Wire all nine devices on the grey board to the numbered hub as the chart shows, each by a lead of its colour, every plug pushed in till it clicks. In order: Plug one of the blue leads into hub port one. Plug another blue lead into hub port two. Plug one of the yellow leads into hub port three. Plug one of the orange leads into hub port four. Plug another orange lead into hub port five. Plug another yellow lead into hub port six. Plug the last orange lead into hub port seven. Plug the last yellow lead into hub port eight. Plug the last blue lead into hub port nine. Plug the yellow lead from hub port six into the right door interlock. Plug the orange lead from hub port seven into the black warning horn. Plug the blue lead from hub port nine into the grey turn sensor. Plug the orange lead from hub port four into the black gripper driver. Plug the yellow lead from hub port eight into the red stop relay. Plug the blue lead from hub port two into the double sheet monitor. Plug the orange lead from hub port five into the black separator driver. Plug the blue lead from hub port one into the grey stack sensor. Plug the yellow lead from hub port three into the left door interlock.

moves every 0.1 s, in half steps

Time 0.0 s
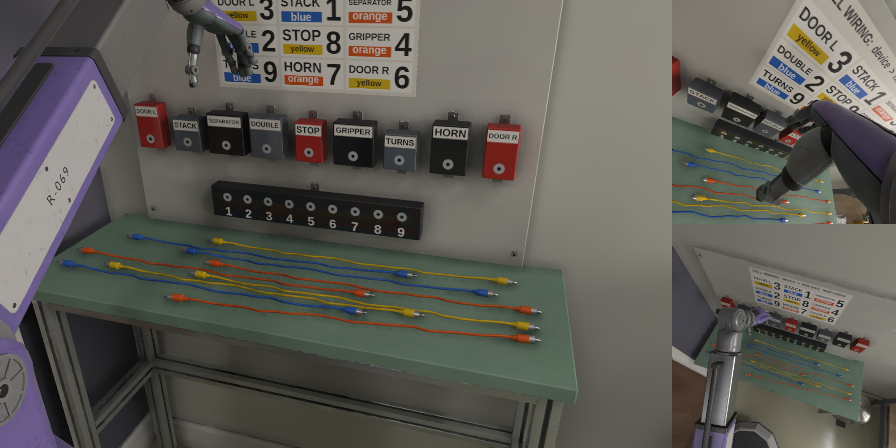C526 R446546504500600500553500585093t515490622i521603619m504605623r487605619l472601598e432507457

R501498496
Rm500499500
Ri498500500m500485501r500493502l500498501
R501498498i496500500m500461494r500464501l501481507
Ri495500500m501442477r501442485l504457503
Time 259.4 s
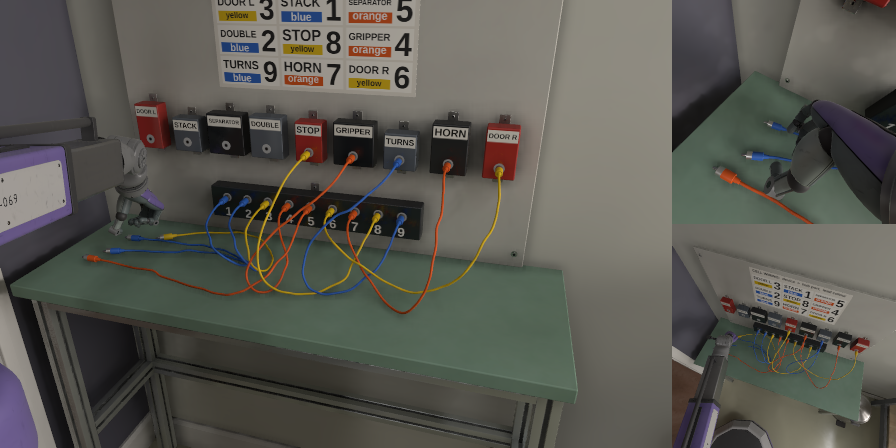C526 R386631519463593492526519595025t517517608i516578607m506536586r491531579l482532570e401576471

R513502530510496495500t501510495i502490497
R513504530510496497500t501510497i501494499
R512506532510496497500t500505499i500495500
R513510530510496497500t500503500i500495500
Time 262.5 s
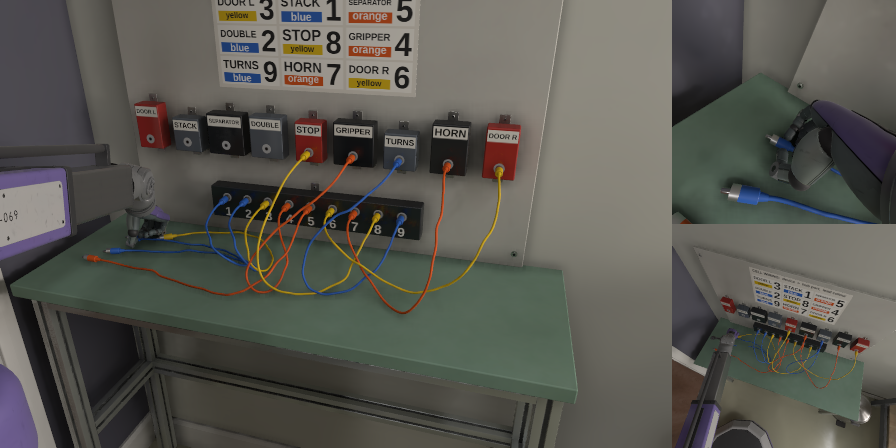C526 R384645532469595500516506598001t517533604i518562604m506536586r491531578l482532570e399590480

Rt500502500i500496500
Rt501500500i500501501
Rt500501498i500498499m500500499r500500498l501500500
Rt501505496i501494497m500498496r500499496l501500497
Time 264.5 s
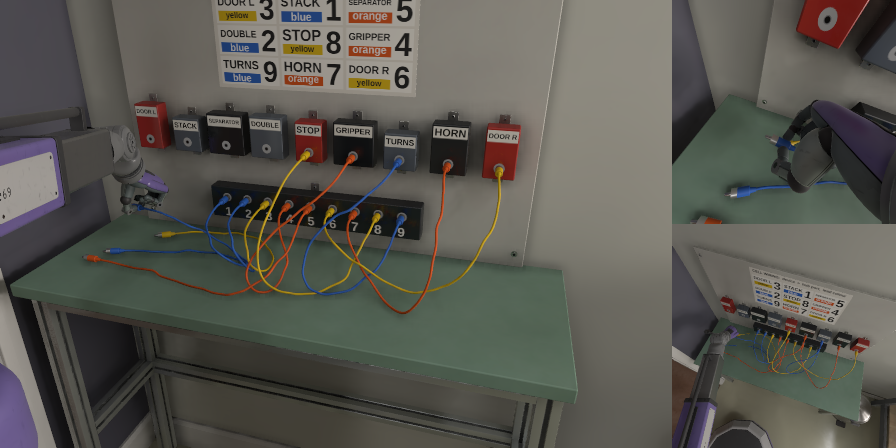C526 R390622527470595509548507588000t517536604i519559604m507532570r492529564l483531556e396569471

R532420471498540499500t501508495
R534422470498540499500t501509495i502490494
R539426469498540499500
R547430470498540499500
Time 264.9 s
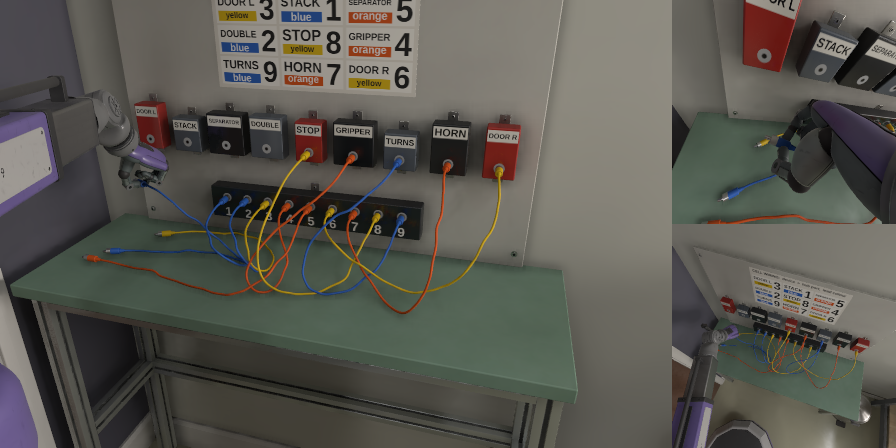C526 R397606521473595517571507570000t517536604i520559604m507532570r492529564l483531556e395556465

R553436470498540499500
R561440471498540499500
R568448471498540499500
R574458471498540499500
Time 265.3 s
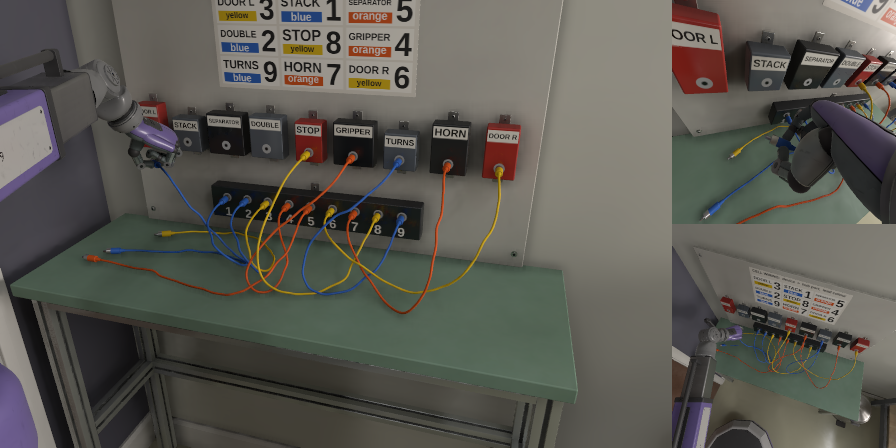C526 R409594515479595523587508548000t517536604i520559604m507532570r492529564l483531556e398546462

R579466475498542499500
R582476478498542499500
R585484482498540499500
R589490483498540499500
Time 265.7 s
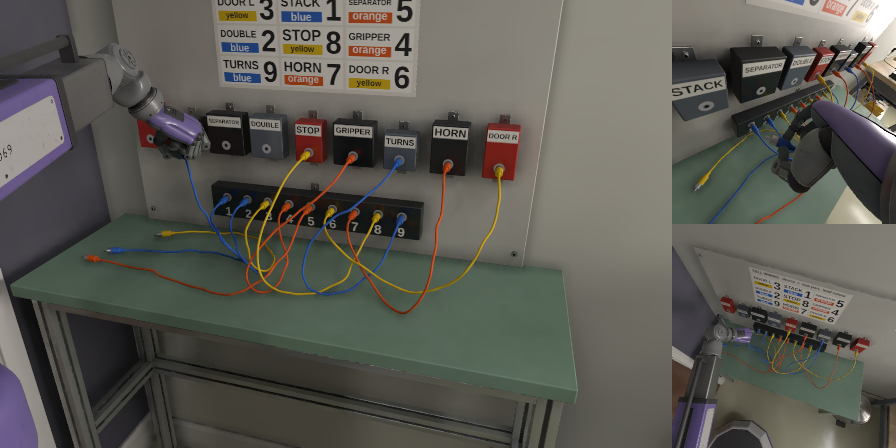C526 R426589511486595527597509521000t517536604i520559604m507532570r492529564l483531556e406541463

R591494490498540499500
R587498499498540499500
R586502509498540499500
R582504519498538499500
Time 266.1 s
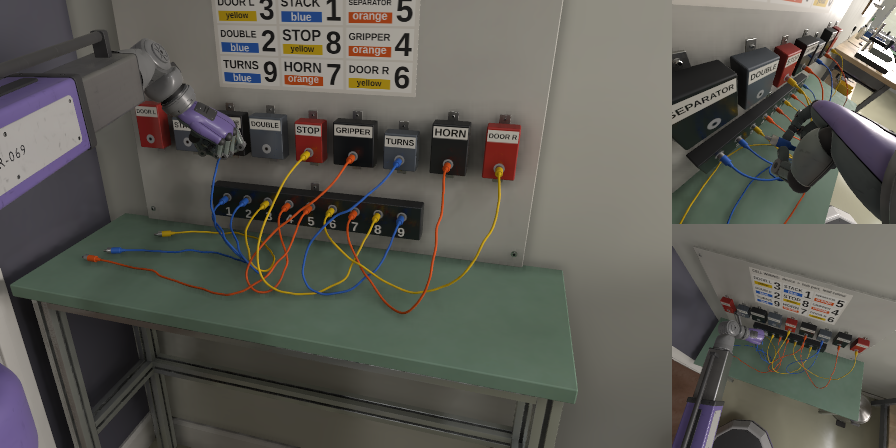C526 R444589511494595529599509492000t517536604i520559604m507532570r492529564l483531556e417541470

R573506526498532499500t502508495i501491495
R561508530498526499500t502507496i501492496m500500499
R546506527t502506496i501493496
R531504522t501503498i501496498
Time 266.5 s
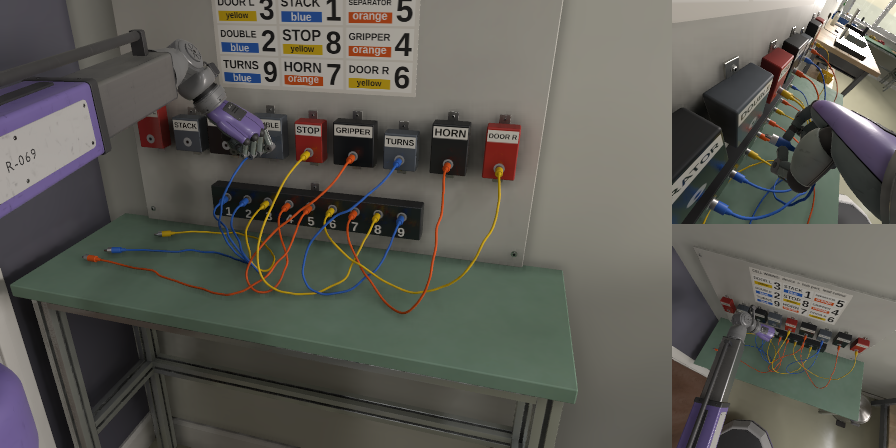C526 R457590517499596529596509474000t518536604i519559604m507532570r492529564l483531556e426542481

R517500511
hold
R501498498m500500501l501500501
Ri500495497
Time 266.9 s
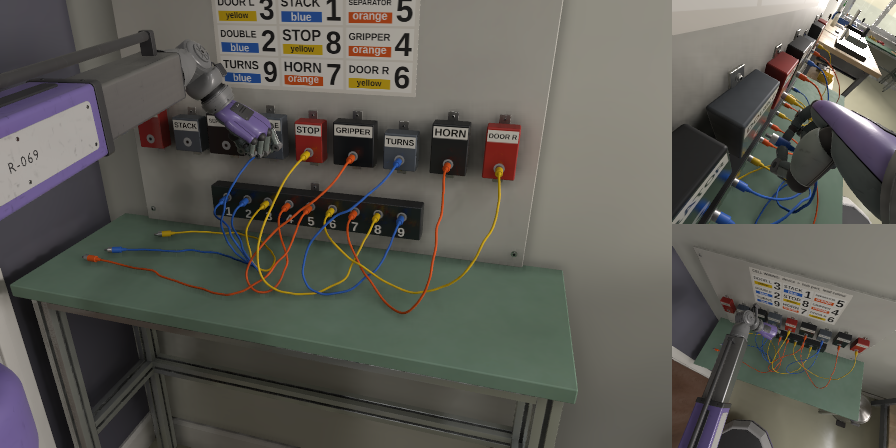C526 R460591519499596529596509474000t519536604i519559604m507532569r492529564l483531556e428542483

hold
hold
hold
R501500503t500506496i501493496
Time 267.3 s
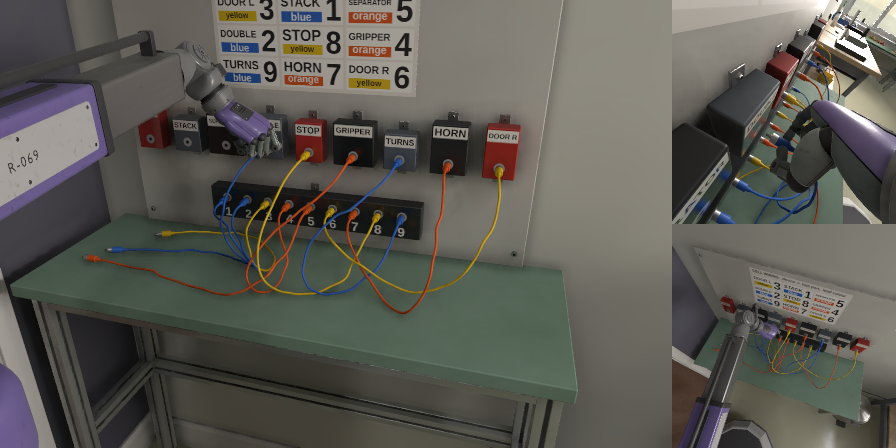C526 R460591519499596529596509475000t519535604i519559604m507532570r492529564l483531556e428542483

R504502508
R505502510
R505500510
R505498510
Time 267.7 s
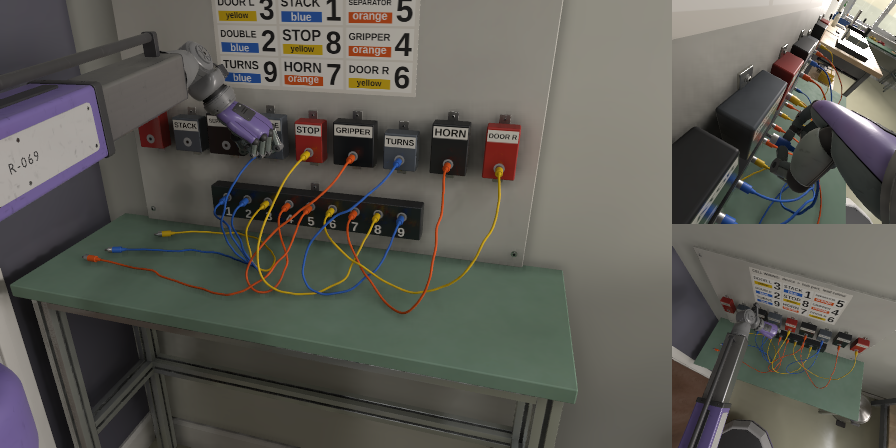C526 R460592521499596529596509475000t519536604i519559604m507532570r492529564l483531556e428543485

R503498510
R502498505
Rt500507497i501492496
Rt501508496i502490495
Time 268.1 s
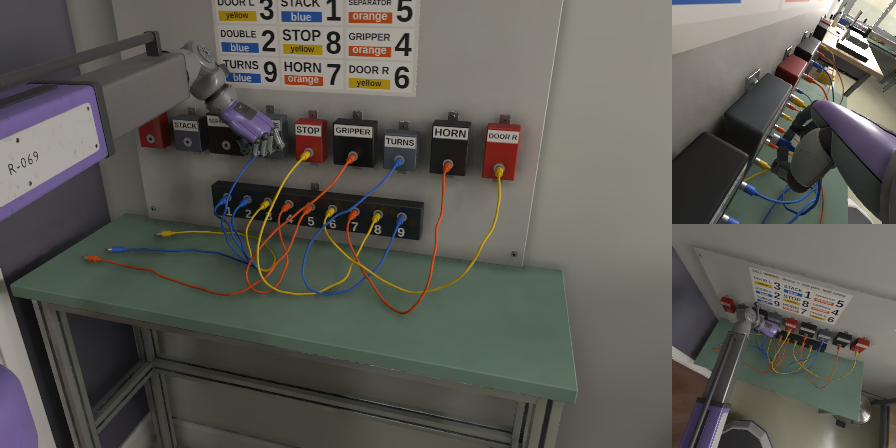C526 R461592523499596529596509474000t518536604i519559604m507532570r492529564l483531556e429543487

Rt501510494i502489493
Rt502512493i503488492
Rt502513492i503487491
Rt501514491i503486490
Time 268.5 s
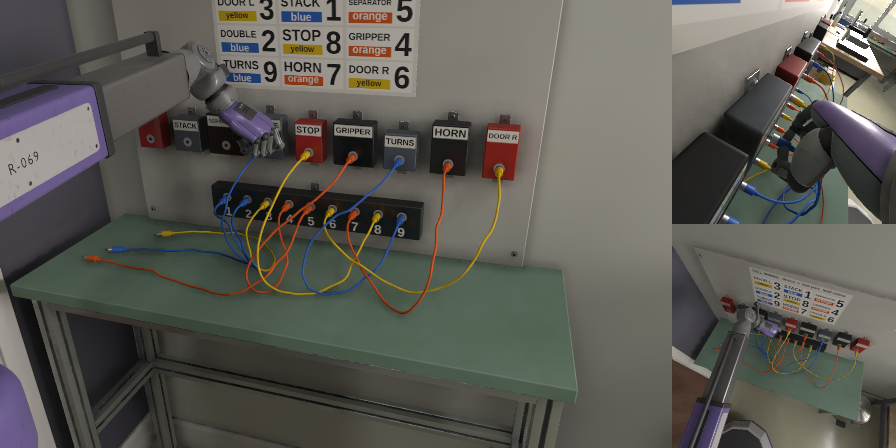C526 R461592523499596529596509474000t518536604i519558603m507532570r492529564l483531556e429543487

hold
Ri503486491
R501498503t502517489i503483488
R502496505t503518488i504482487
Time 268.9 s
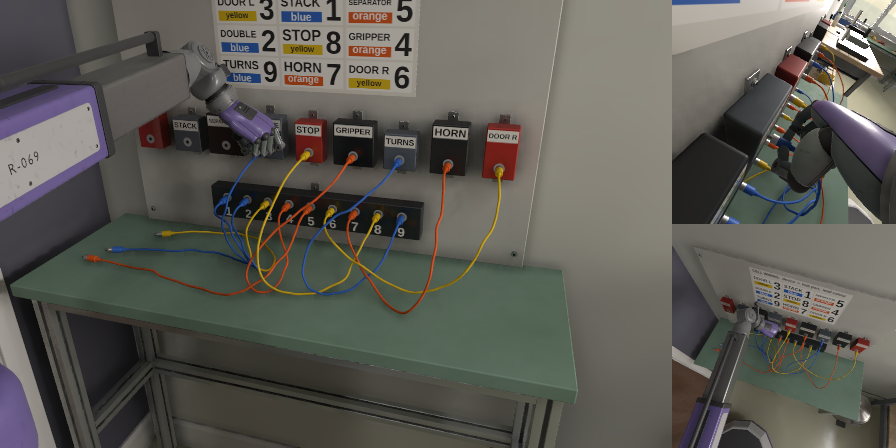C526 R461592523499596529596509474000t517536604i519558603m507532570r492529564l483531556e429543487

R503496510500500500500t503518488
R502498513
R503500516
R503500516
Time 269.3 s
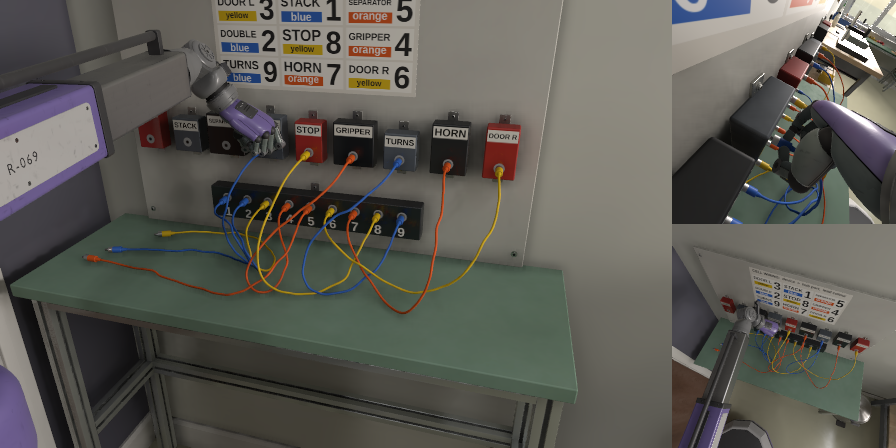C526 R461591524499596529596508474000t516537604i519558603m507532570r492529564l483531556e429543489

R503500516
hold
hold
hold
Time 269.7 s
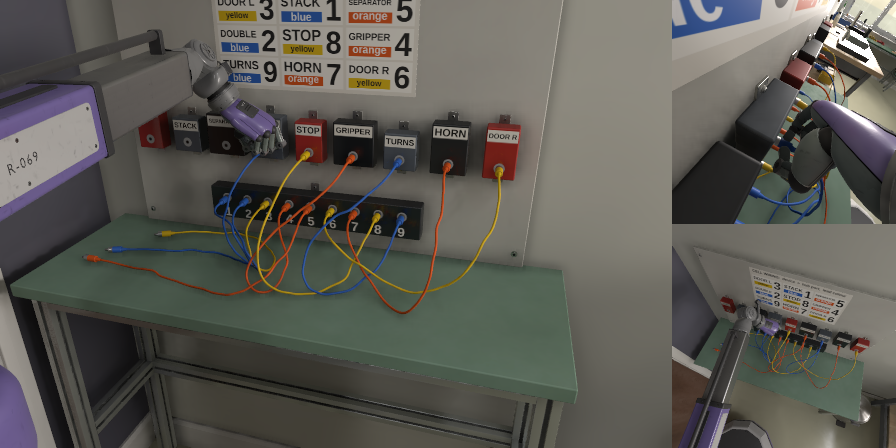C526 R461591525500596529596509474000t516537604i519558603m507532570r492529564l483531556e429543490

R502500501500500500500
hold
hold
Ri504484489
R501498498500500500500
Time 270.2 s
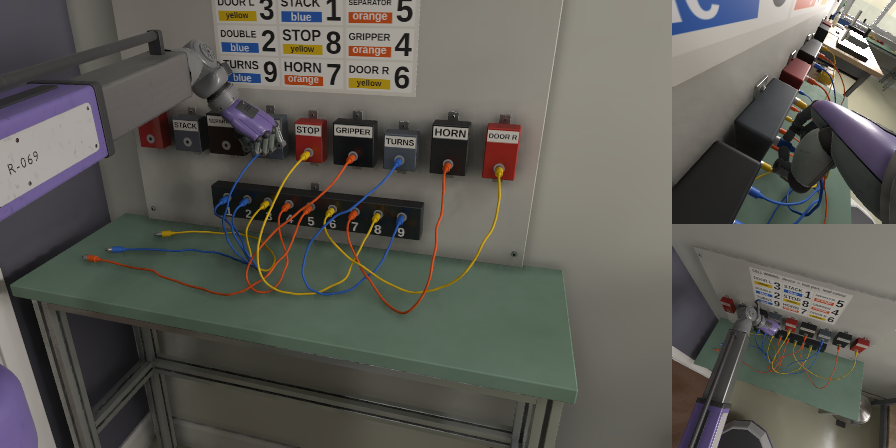C526 R461591525500596529596508474000t516537604i519558603m507532570r492529564l483531556e429543489

hold
hold
Rt504518487
R501498498
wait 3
Rt504516490i503487491
Rt501506496i501495497
Rt500499500i500501500r500499500l500500499
Rr500499500l500500499
Rt500499500r500501500l500500501
Rt500499500i499500500r500501500l500500501
Rt500497499i499502500
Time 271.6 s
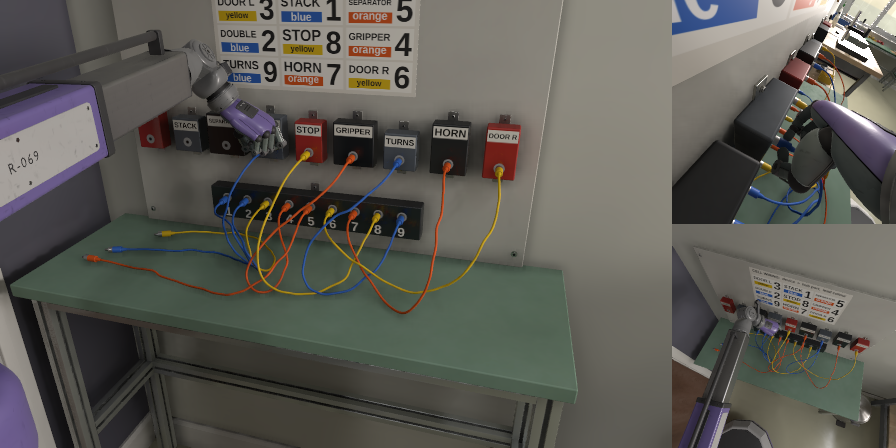C526 R461591525500596529596508474000t517535605i519560603m507532570r492529565l483531556e429543489

Rt500493501i499506501m500500503r500500503l500500503
Rt501493501i499507501m500499507r499501507l500500504
Rt501497500i499504502m499502510l500500507
R499496496i500501501m499502509r499502508l500501509
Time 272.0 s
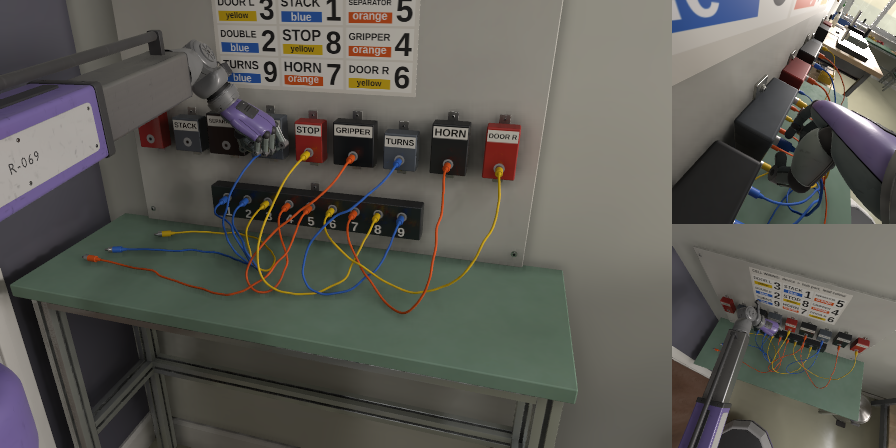C526 R461591525500596529596508473006t517528605i518566604m507532577r492530571l483531560e429543489

R494490487m500501504r500501507l500501509
R483482475500498500500t500501499m500503505r500501503l500500505
R462474457500494500500m500503505r500500502l500500504
R442472448499488502500r500500501l500501502
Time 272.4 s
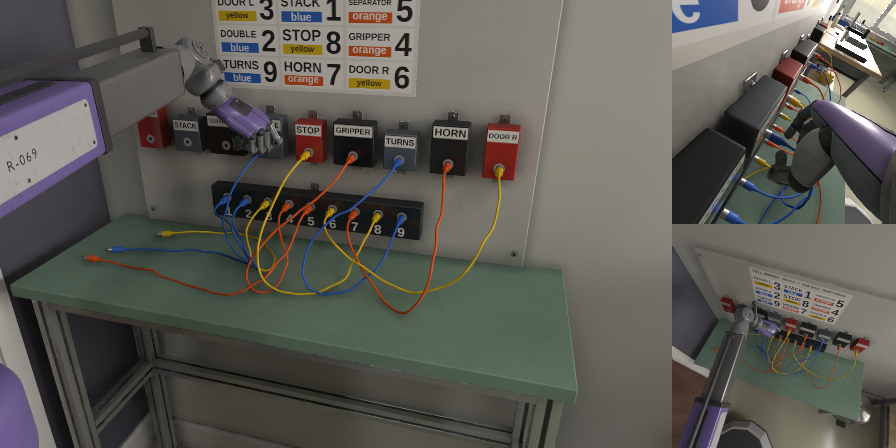C526 R457589520499596529597508475006t518529604i518566605m507535584r491531577l483531568e426540484

R430474458502478501500l500501502
R426480482502468501500m500500502
R422484493504464501500l500500501
R416488491503462503500
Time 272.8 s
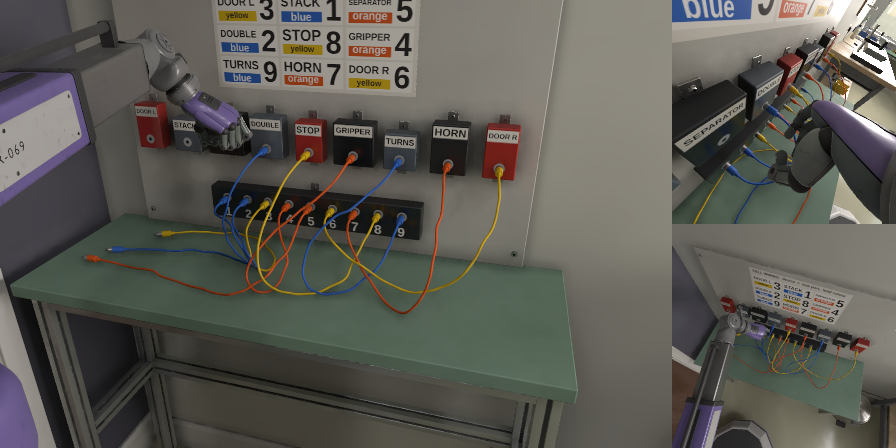C526 R442585515493595530599509495006t518530604i518566605m507536587r491531578l482532570e415537473

R414494484504462501500
R411500481504460501500
R412508479504462501500
R412514479503462503500
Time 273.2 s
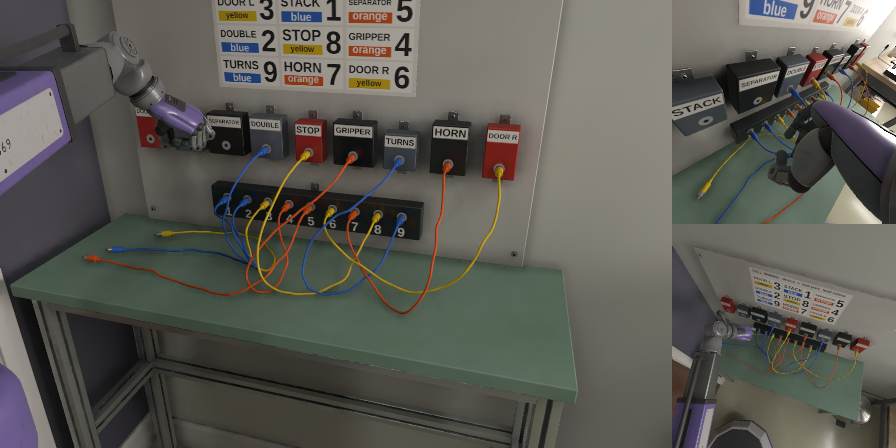C526 R423585512485595529597509523006t518530604i518566605m507536587r491531578l482532570e404538463

R413524482503462503500
R416530485504462501500
R418540486502462501500
R422546487501462503500
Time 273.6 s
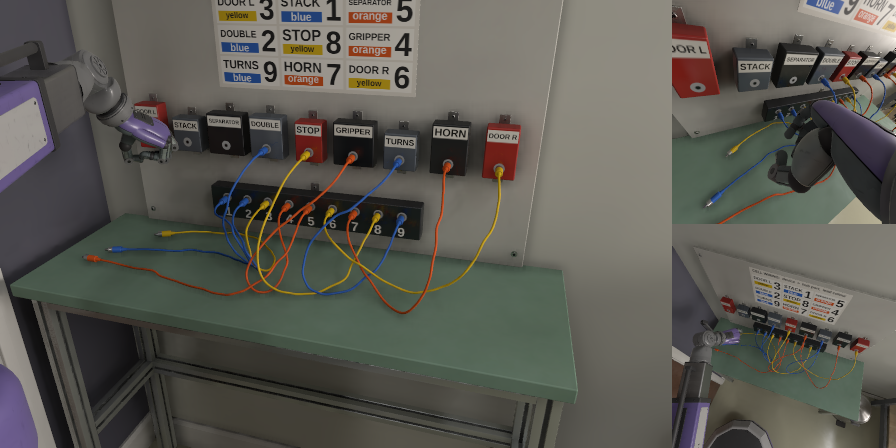C526 R405591509477594525587509548006t518530604i518566605m507536587r491531578l482532570e395544455

R425552490503460503500
R430558494504460501500
R436564494504462501500
R440568496503462503500
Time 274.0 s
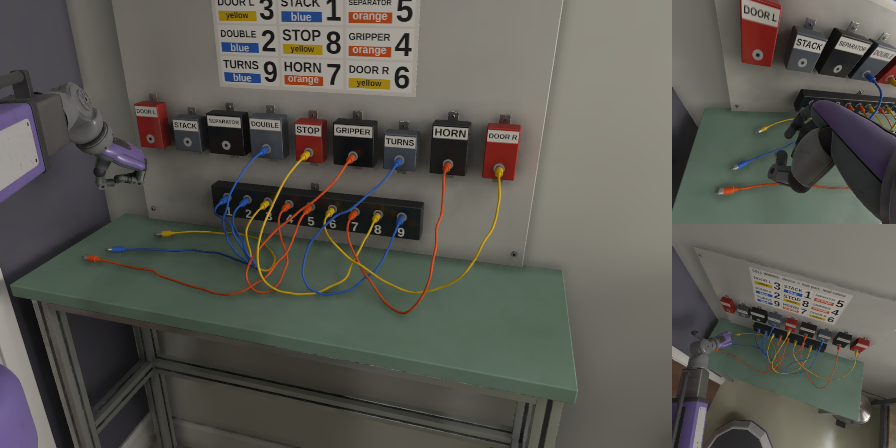C526 R389603508470594519570508571006t518530604i518566605m507536587r491531578l482532570e390554451

R444572495503462503500
R449576494503462503500
R457582495503462503500
R467582497504464501500
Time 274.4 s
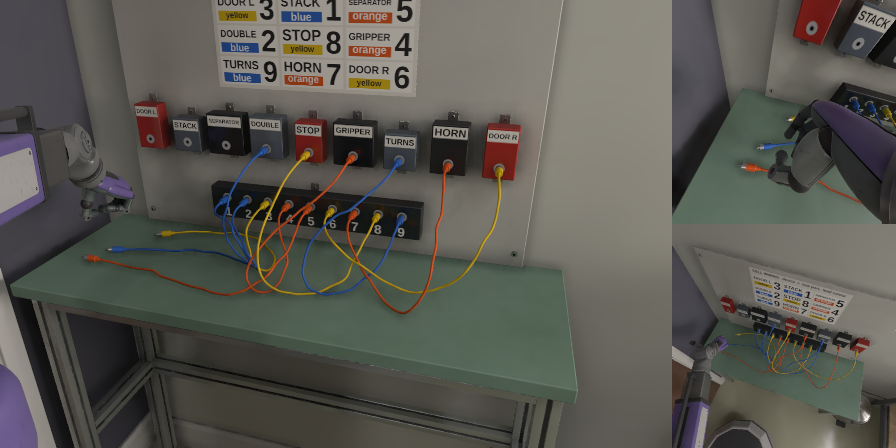C526 R378619507465593512549507587006t518530604i518566605m507536587r491531578l482532570e388568450

R477578498502470501500
R487570500501478503500
R494554498501488503500
R499540497
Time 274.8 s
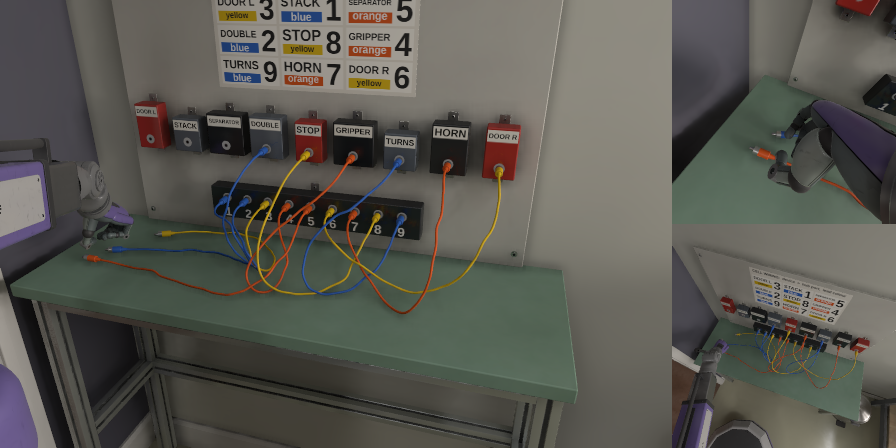C526 R374634507463592507533506594006t518530604i518566605m507536587r491531578l482532570e389580452

R501520498
hold
R501500498
hold
hold
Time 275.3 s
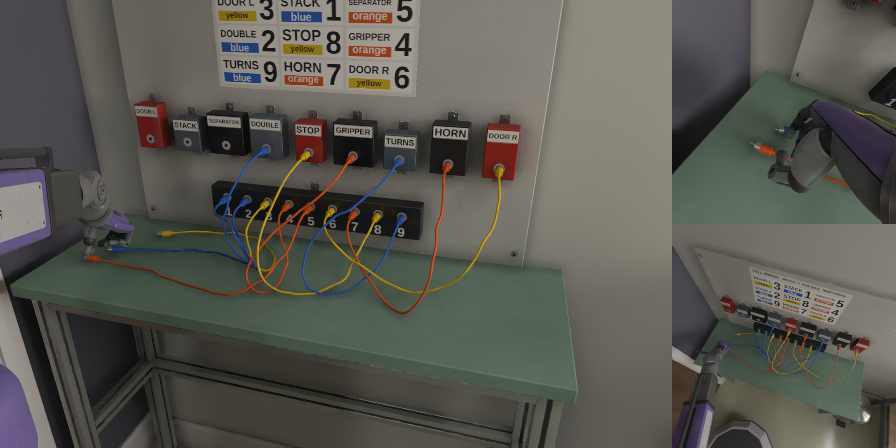C526 R374637507462592507533506594006t518530604i518566605m507536587r491531578l482532570e389583452

hold
R491508501500498500500
R480520503501496498500
R475528504501496498500
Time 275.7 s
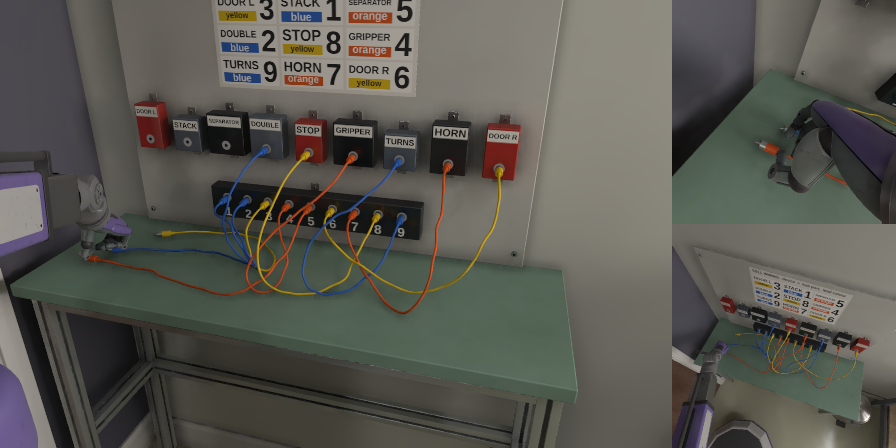C526 R371640507463593507532506595006t518530604i518566605m507536587r491531578l482532570e388585452

R480532501
R489530500
R496524499
R499514497
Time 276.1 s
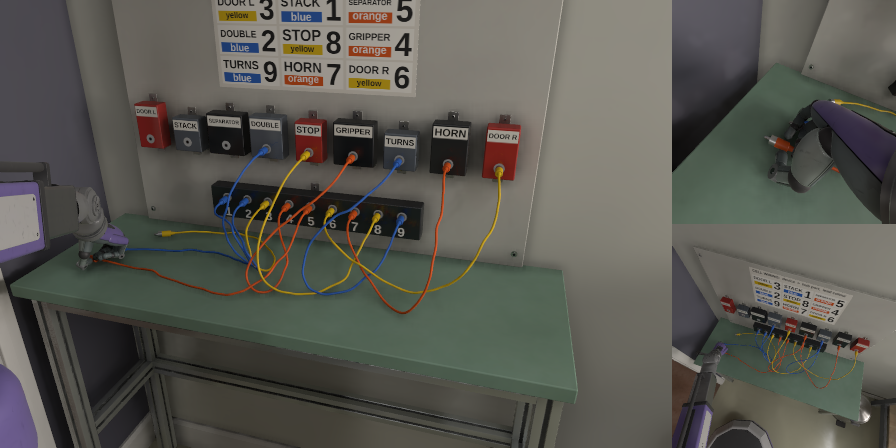C526 R369645508463593507531505595006t518530604i518566604m507536587r491531578l482532570e385590453

R499506497
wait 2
Rt500503500i500498501
Rt500505500i500497501
Ri500497501
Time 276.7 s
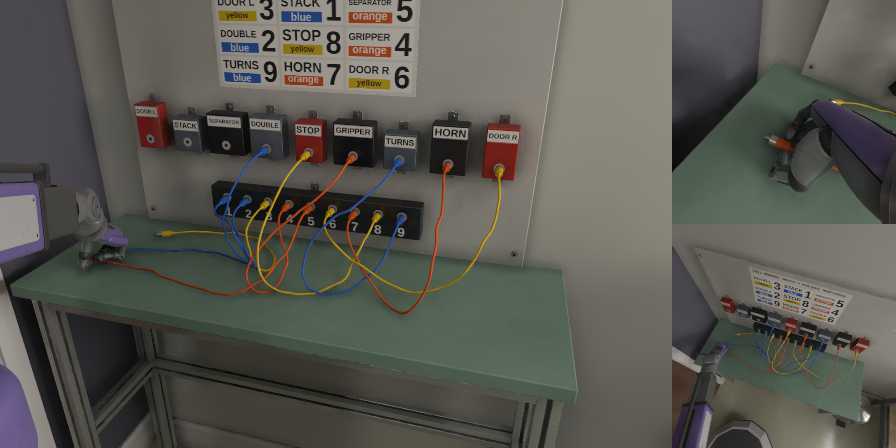C526 R369645508463593507531505595003t518532604i519564603m507536587r491531578l482532570e385590453

Rt500503500i500497501
Rt500502500i500497501
Ri500497500
Rt500500499i500499500m500500499r500500499
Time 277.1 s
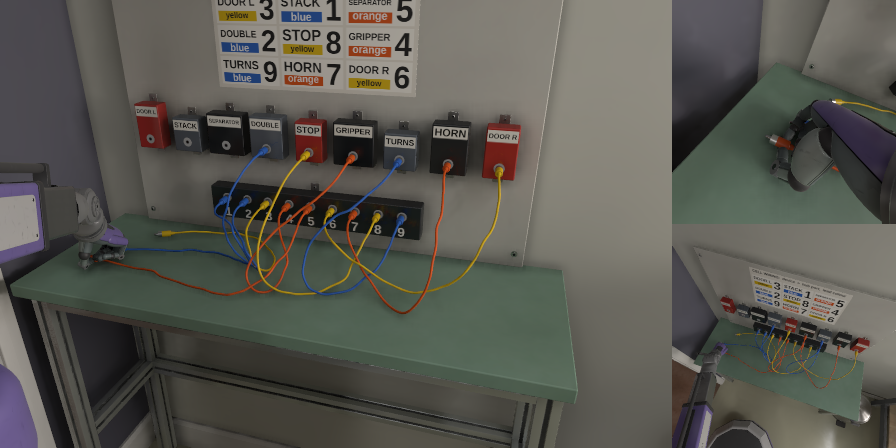C526 R369645508463593507531505595000t518534604i519560603m507536587r491531578l482532570e385590453

Rt500504497i500496498m500499496r500499496l500500498
Rt501508495i501493496m500498496l501499496
Rt501508496i501493497m500498496r500499496
Rt501509496i502491496m500498496r500499496l502500496
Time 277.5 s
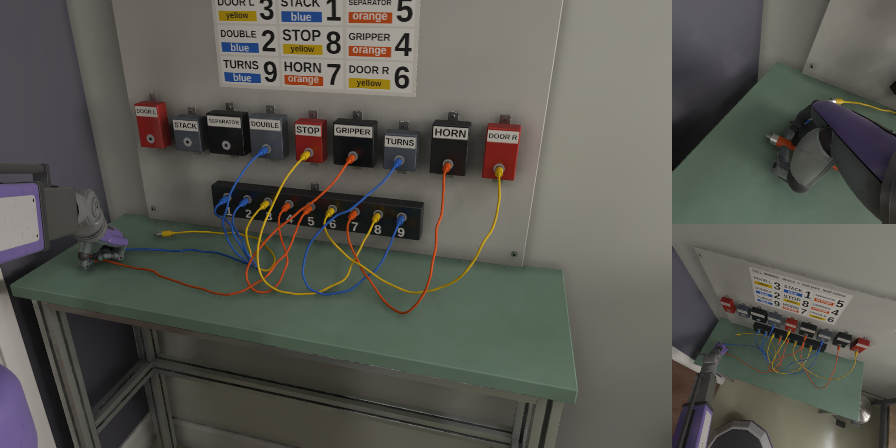C526 R369646508463593507531506595000t518536602i519559602m507534583r492530575l483531566e385591453

Rm500498496r500499496l501500496
Rm500499496r500499496l501500496
Rm500499496r500499496l501499496
Rm500499496r500499496l501500496
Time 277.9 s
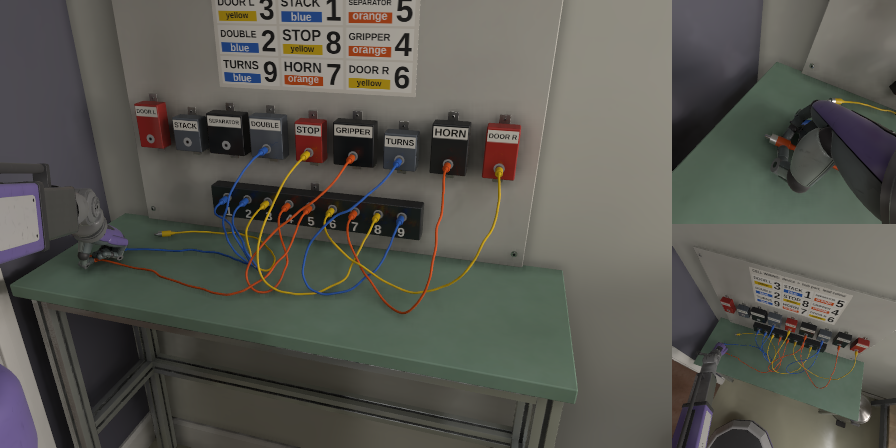C526 R369646508463593507531506595000t518536603i520559603m507533578r492529571l484531561e385591453

R501498498m500499496r500499496
R503480499500502500500m500499496r500499496l500500498
R505456498500506500500m500500496r500500496l500500498
R512432496497518501500t500505497i500494497m500500497
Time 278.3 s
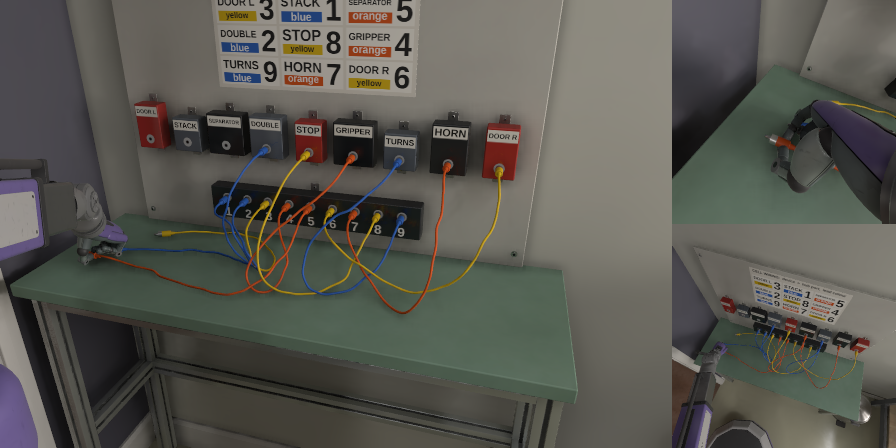C526 R369642508463593507533506594000t518536604i520559603m507532573r492528567l484531557e385587453

R517422495497530501500t500503498i499496498m500500497r500500497
R523414495499536502500m500501497r500500497
R527412495499538502500t500504497i501494497
R530412494497540501500t500506497i501493497r500501498
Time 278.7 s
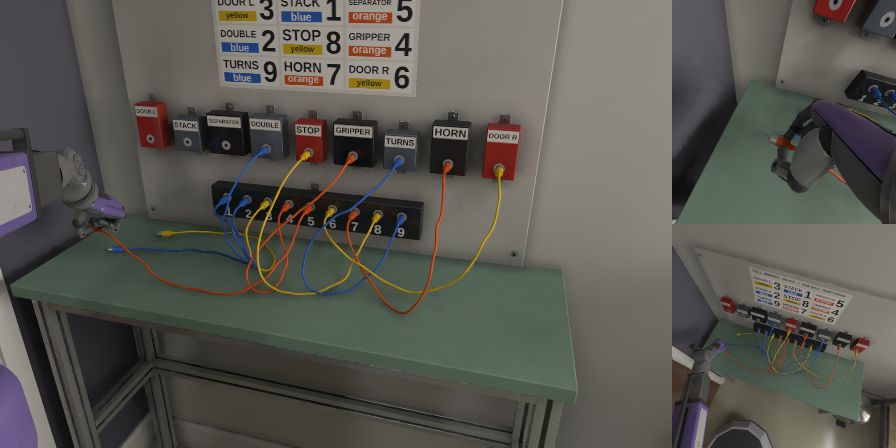C526 R373625507464592515554508584000t518536604i519560603m507533570r492528565l484531556e383573450

R532414494497540501500t501507496i502492496
R534416495497540501500i502491495
R538416495498540499500t501509495i502490495
R546420497498540499500
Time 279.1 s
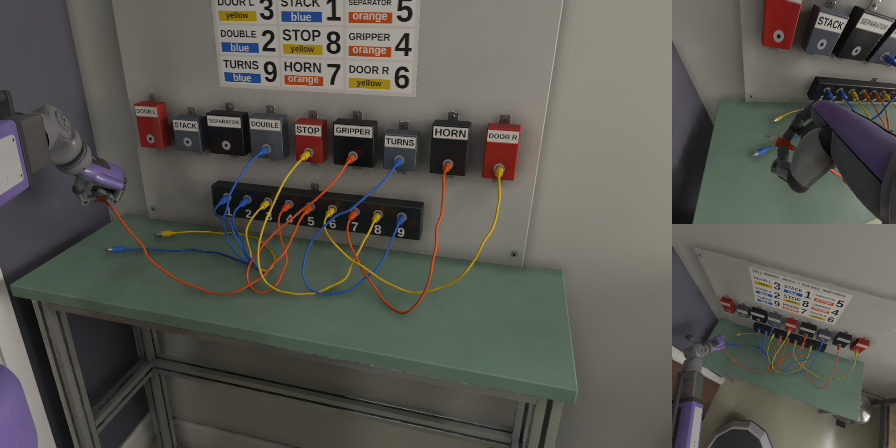C526 R381608506469592523575510565000t518536604i520559603m507533570r492529565l484531556e382558449

R553424500497540501500
R563432503497540501500
R568442505498540499500
R578454509498540499500
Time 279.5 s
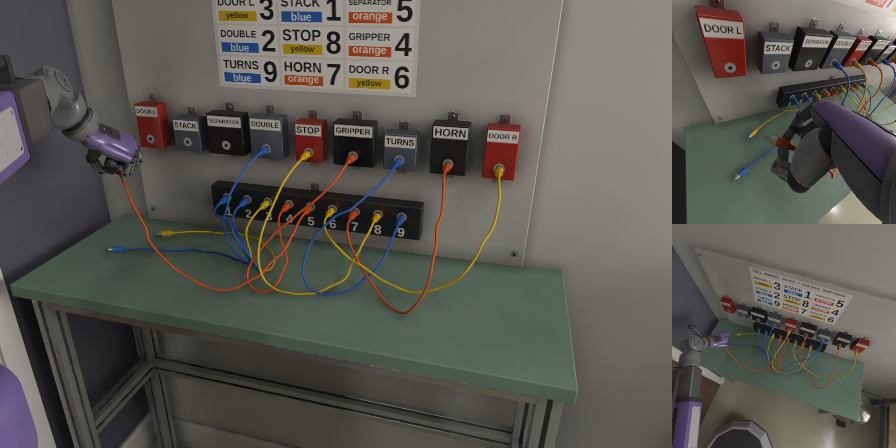C526 R393594507475592529590511541000t518536604i519559604m507533570r492529565l484531556e385546453

R583464513497540501500
R586478516497540501500
R587486518497540501500
R589492523498542499500
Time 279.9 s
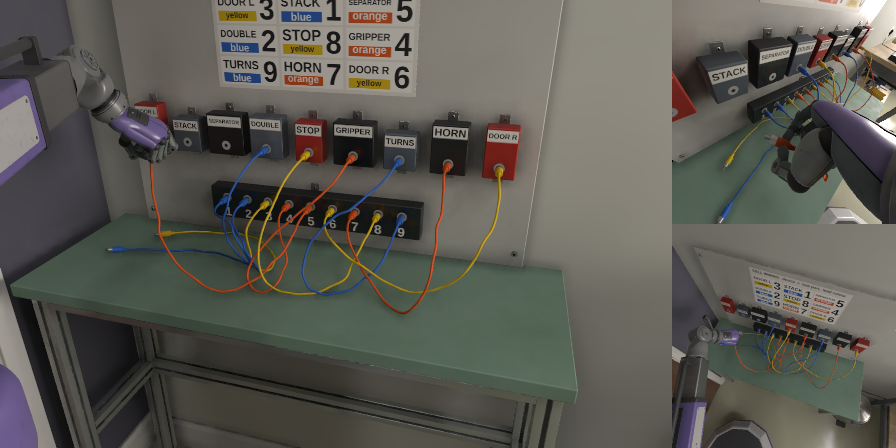C526 R410589511483593534598513514000t518536604i519559604m507533570r492529565l484531556e393541461

R587496529498540499500
R583500536497540501500
R574504541497538501500
R563506544498532499500t501508495i501492495
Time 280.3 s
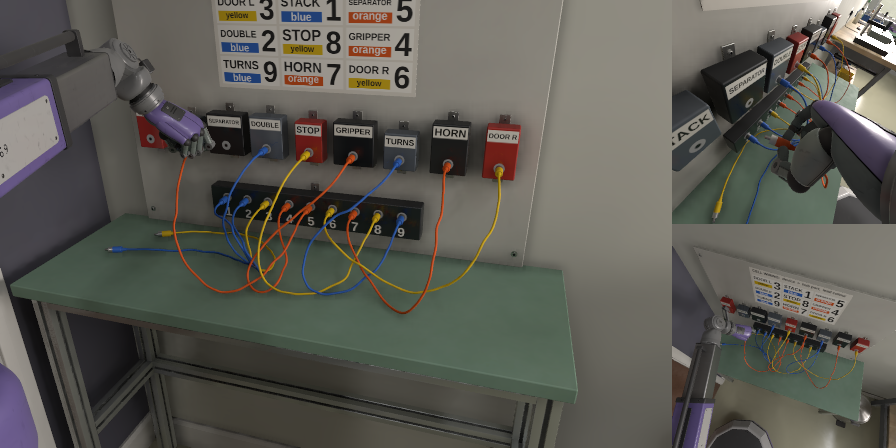C526 R427589518492593536598514486000t518536604i519559604m507533570r492529565l484531556e403541476

R554508540498524499500t501509494i501491494
R539506533500514500500
R529504525
R514502514t501506497i501494497
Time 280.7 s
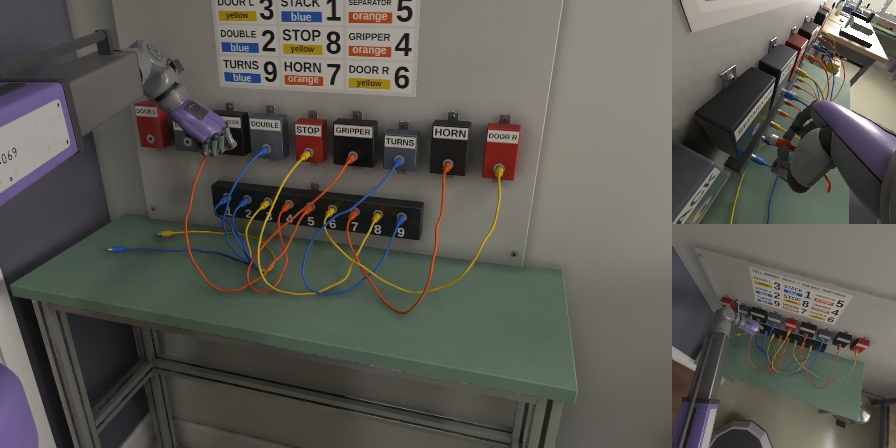C526 R436591526496593536596514474000t518536604i519559603m507533570r492529565l484531556e409542487

Rt501503498i501497498r500500498
hold
Ri501496498
Rl500500501
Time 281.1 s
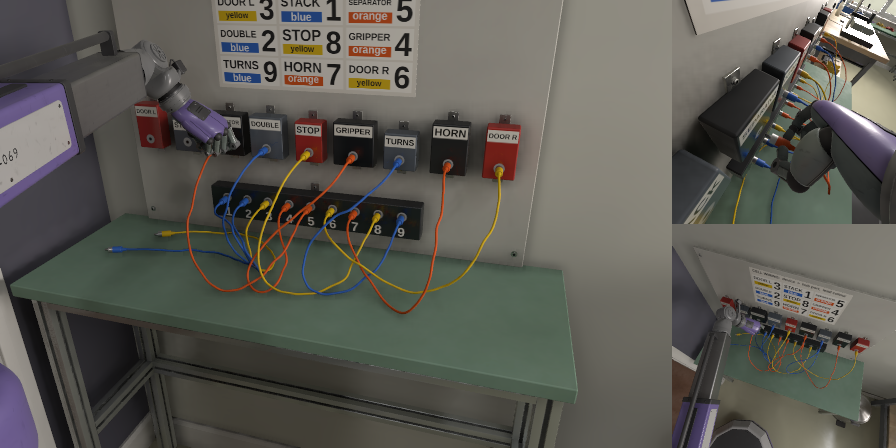C526 R437591527496593536596513474000t518536604i519560604m507533570r492529564l484531556e410543487

hold
hold
R502498501t500505497i501493496m500500501
R504500506
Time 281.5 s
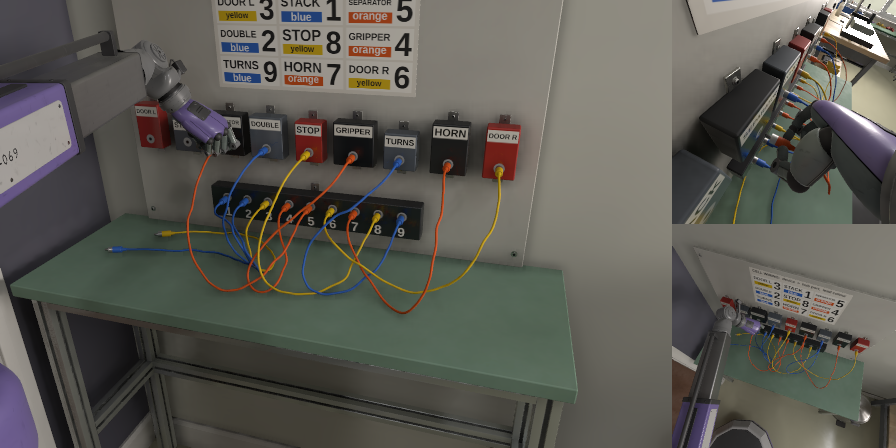C526 R437591527496593536596513474000t518536604i519560603m507533570r492529564l483531556e410543487

R506500508t500507497i501492496
R505498510m500500499
R504498508
R504498508
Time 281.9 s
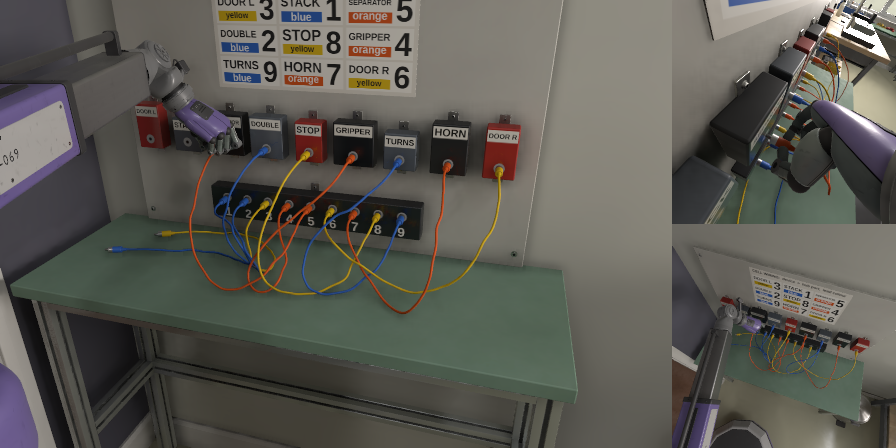C526 R438592529496593536596513474000t518536604i519559603m507533570r492529564l483531556e410543490

hold
Rt502509495i502491495
Rt502511494i502490494
Rt502512493i502489493
Rt502513492i503487492
Rt502515491i503486491
hold
